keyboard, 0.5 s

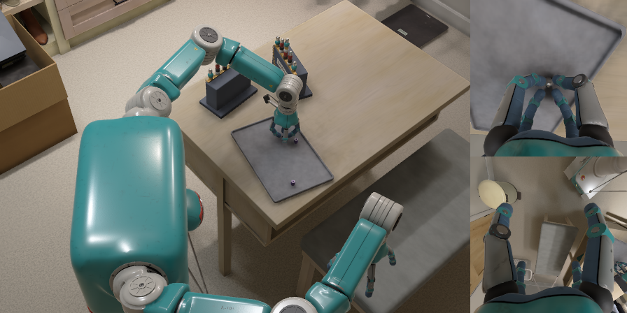R 303 1213 640, 0 100 0, -8 0 100, 126, tips 0 -73 123, 72 0 123, 0 72 123, -72 0 123. L 176 1486 1260, 0 100 -1, 1 1 100, 21, tips 0 17 122, 15 0 122, 0 -17 122, -16 0 122. Base. Camera 1514, 1 79 62, 100 -1 0

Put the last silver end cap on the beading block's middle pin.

L> f6 thumb 0 3 2 index 6 0 3 middle 0 -4 3 ring -6 0 3
